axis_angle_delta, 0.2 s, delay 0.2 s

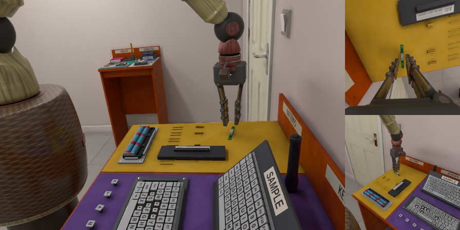R 683 -154 54, 0 -1 -100, -82 57 -1, 20. Camera 346 -828 394, 20 90 -39, 96 -25 -11

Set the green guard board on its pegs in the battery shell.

position: 0.0 0.0 -0.3; rotation: 0.12 -0.71 -0.69 0.1
